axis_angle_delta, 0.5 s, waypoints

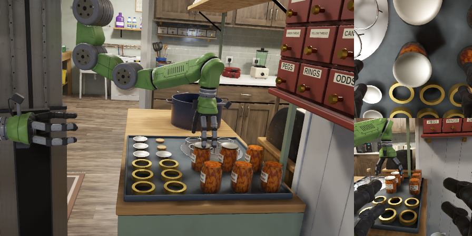R 436 40 231, 31 95 0, 95 -31 0, 81, tips 18 -49 147, 18 48 147, -18 48 147, -18 -48 147. L 438 504 139, 0 0 -100, 91 -41 0, 126, tips 19 74 146, 18 -74 147, -18 -74 147, -18 74 147. Base. Camera 1209 -170 485, -78 56 -27, 57 82 7

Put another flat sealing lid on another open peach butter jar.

right position: 0.1 0.0 0.0; rotation: 0.73 0.58 0.35 0.2; gripper: 8.1; thumb: 0.0 0.0 0.0; index: 0.0 0.0 0.0; middle: 0.0 0.0 0.0; ring: 0.0 0.0 0.0
left position: -2.7 -0.3 0.0; rotation: -0.01 0.00 1.00 13.0; gripper: 10.6; thumb: 0.0 -1.4 0.0; index: 0.0 1.4 0.0; middle: 0.0 1.3 0.0; ring: 0.0 -1.4 0.0
base: 0.0 0.0 0.0
